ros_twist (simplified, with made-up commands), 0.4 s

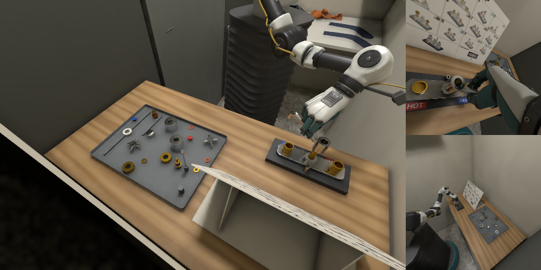R 562 -314 138, -7 -1 -100, 1 -100 1, 12, tips 15 33 124, 23 60 125, 7 60 125, -10 43 56, -22 42 51. Base. Camera 747 -781 589, -58 28 -76, 47 88 -4

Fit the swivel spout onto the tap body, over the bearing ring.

twist: {linear: {x: 0.000, y: -0.001, z: -0.008}, angular: {x: 0.00, y: 0.00, z: 0.00}}
gripper: {position: 0.000}
thumb: {thumb_x: 0.000, thumb_y: 0.000, thumb_z: 0.000}
index: {index_x: 0.000, index_y: 0.000, index_z: 0.000}
middle: {middle_x: 0.000, middle_y: 0.000, middle_z: 0.000}
ring: {ring_x: 0.000, ring_y: 0.000, ring_z: 0.000}
little: {little_x: 0.000, little_y: 0.000, little_z: 0.000}
cmd_vel: {linear: {x: 0.000, y: 0.000}, angular: {z: 0.000}}
